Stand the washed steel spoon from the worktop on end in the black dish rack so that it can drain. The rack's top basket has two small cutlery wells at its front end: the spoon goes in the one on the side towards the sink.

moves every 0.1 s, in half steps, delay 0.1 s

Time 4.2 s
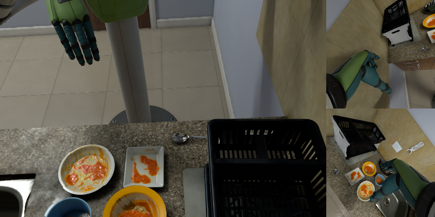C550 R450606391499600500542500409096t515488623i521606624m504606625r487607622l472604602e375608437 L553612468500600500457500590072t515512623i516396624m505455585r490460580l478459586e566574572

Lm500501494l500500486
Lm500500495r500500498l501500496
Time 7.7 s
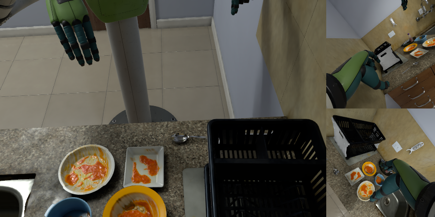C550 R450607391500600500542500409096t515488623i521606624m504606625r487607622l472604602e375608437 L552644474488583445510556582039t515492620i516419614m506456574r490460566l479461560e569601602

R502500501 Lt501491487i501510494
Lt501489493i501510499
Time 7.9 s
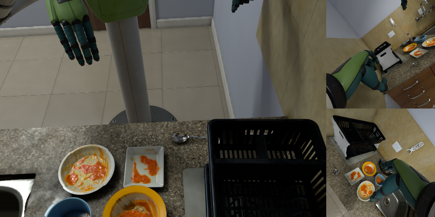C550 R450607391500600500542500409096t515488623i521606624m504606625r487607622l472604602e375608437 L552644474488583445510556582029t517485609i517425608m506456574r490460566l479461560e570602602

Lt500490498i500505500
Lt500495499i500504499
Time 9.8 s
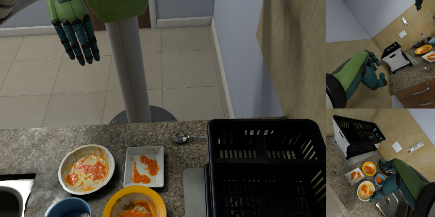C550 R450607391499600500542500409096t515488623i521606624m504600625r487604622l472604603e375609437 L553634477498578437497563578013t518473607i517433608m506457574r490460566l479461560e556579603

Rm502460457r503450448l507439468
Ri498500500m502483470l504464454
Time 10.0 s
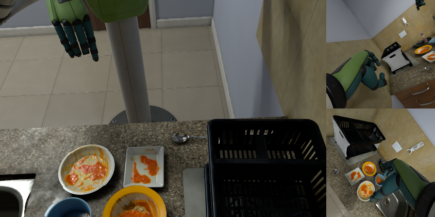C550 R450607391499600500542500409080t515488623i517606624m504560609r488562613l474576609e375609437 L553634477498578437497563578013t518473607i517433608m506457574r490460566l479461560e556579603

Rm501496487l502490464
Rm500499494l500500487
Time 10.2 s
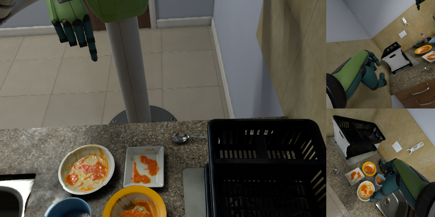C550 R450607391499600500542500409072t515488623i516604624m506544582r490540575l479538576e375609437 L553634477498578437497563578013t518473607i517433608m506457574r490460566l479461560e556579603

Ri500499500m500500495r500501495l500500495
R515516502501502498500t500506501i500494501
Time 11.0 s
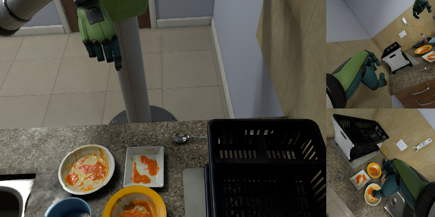C550 R467626393504600501535499406040t515507621i516580613m506544574r490540566l478539560e384620434 L553634477498578437497563578013t518473607i517433608m506457574r490460566l479461560e556579603

R569584510499510494500t501510489i501490498
R569584510500510496500t501512495i500495500
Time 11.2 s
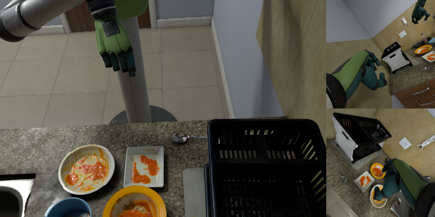C550 R475635394507600500531498405029t516515609i516574608m506544574r490540566l478539560e388623434 L553634476498578437497563578013t518473607i517433608m506457574r490460566l479461560e556579603

R569584510501510494500t501510498i500495500
R567586509501510494500t500503500i500497500
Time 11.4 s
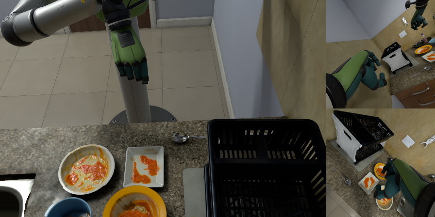C550 R480642395508600500529498404023t516519607i517570608m506544574r490540566l478539560e391625434 L553634477498578437497563578013t518473607i517433608m506457574r490460566l479461560e556579603

R567588509500510493500
R566586508499510494500t500499500e548538506
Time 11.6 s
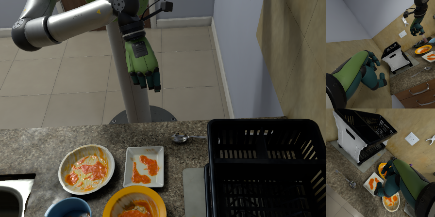C550 R490653397510599501524498403017t517524607i517568608m506544574r490540566l478539560e399633434 L553634477498578437497563578013t518473607i517433608m506457574r490460566l479461560e556579603

R566588508500510496500t501503500i500499500e551536508
R564586507501510494500t500501500e552540511
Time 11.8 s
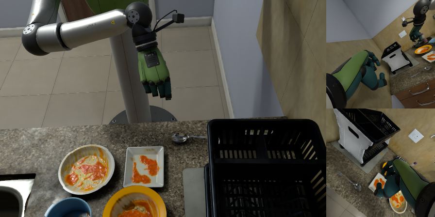C550 R495661397512599500521498402018t516523607i517568608m506544574r490540566l478539560e401635434 L553634477498578437497563578013t518473607i517433608m506457574r490460566l479461560e556579603

R563588508501510494500t500503498i501495498m500500499r500500499l501500499e553544517
R561590507499510494500t500502500i500500499m500500501l501500500e554542519
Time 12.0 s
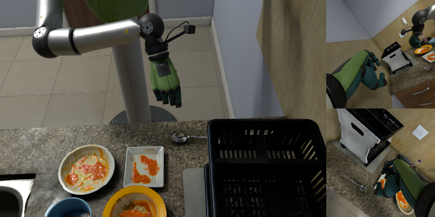C550 R502670398514599500517498402016t517525607i517567608m506544574r490540566l478539560e407639436 L553634477498578437497563578013t518473607i517433608m506457574r490460566l479461560e556579603

R561590505499508494500i500501500m500500501
R559592504499508494500
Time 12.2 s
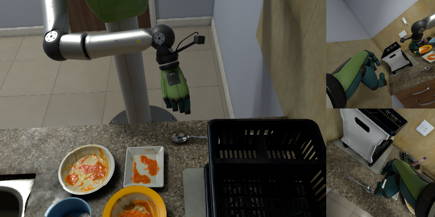C550 R509680399516599500514498401013t517526606i518565607m506543574r490540566l479539559e413644438 L553634477498578437497563578013t518473607i517433608m506457574r490460566l479461560e556579603

R556592504500510496500
R552592504500508496500e557532530
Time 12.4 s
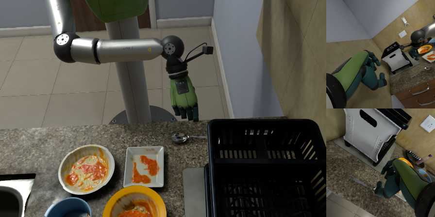C550 R516690399518598499511497401013t517527607i517567607m506544575r490540566l479539560e420649441 L553634477498578437497563578013t518473607i517433608m506457574r490460566l479461560e556579603

R548588502499508494500e553516528
R540578499499506494500e550514529
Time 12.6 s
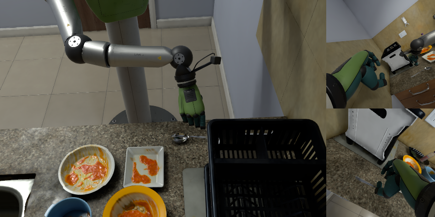C550 R522700400519598499508498400013t517527607i517567608m506544575r490540566l479539560e426652444 L553634477498578437497563578013t518473607i517433608m506457574r490460566l479461560e556579603

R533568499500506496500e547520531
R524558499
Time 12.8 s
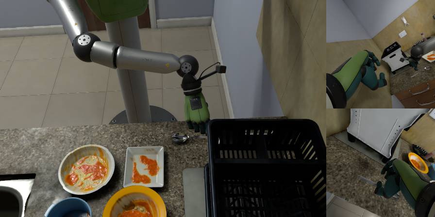C550 R526709400521598498505497400013t517527607i517567608m506544575r490540566l479539560e432654448 L553634477498578437497563578013t518473607i517433608m506457574r490460566l479461560e556579603

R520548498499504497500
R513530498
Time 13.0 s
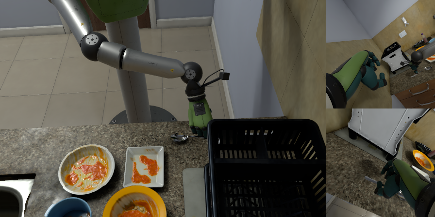C550 R529715400522598499503498400013t517527607i517567608m506544575r490540566l479539560e436656451 L553634477498578437497563578013t518473607i517433608m506457574r490460566l479461560e556579603

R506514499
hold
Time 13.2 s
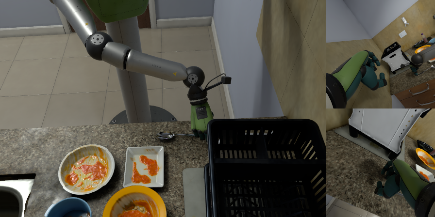C550 R531719400522597498502497400013t517527607i517567608m506544575r490540566l479539560e439658454 L553634477498578437497563578013t518473607i517433608m506457574r490460566l479461560e556579603

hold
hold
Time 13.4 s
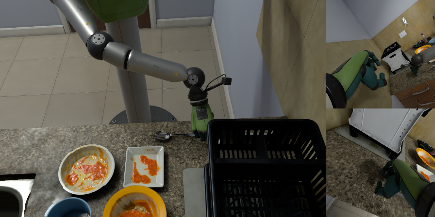C550 R531719399523597498502497400013t517527607i517567608m506544575r490540566l479539560e440658454 L553634477498578437497563578013t518473607i517433608m506457574r490460566l479461560e556579603

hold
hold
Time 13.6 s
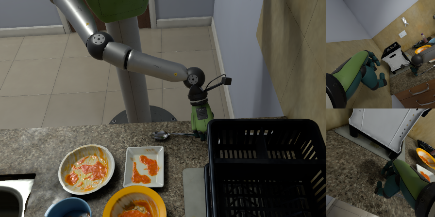C550 R531719399523597498502497400013t517527607i517567608m506544575r490540566l479539560e439658454 L553634477498578437497563578013t518473607i517433608m506457574r490460566l479461560e556579603

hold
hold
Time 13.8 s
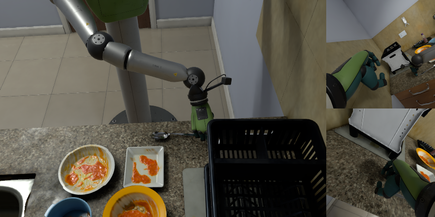C550 R531719399523597498502497400013t517527607i517567608m506544575r490540566l479539560e439658454 L553634477498578437497563578013t518473607i517433608m506457574r490460566l479461560e556579603

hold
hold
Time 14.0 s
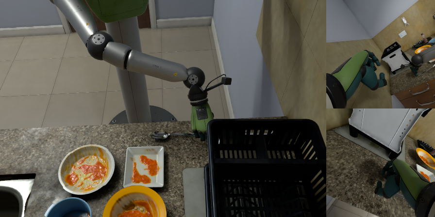C550 R531719399523597498502497400013t517527607i517567608m506544575r490540566l479539560e439658454 L553634477498578437497563578013t518473607i517433608m506457574r490460566l479461560e556579603

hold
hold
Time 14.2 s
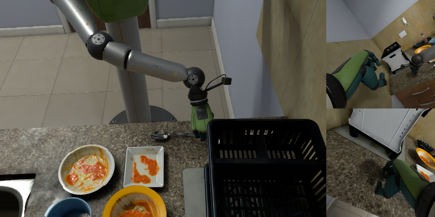C550 R531719399523597498502497400013t517527607i517567608m506544575r490540566l479539560e439658454 L553634477498578437497563578013t518473607i517433608m506457574r490460566l479461560e556579603

hold
R472500506502500508500
R446498511502500515500
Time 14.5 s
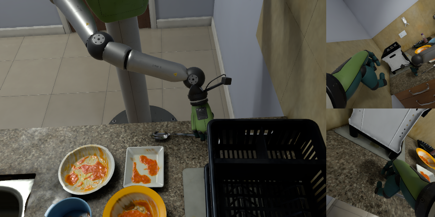C550 R531719399523597498502497400013t517527607i517567608m506544575r490540566l479539560e439658454 L553634477498578437497563578013t518473607i517433608m506457574r490460566l479461560e556579603

R436498512503500518500
R440498513506500518500
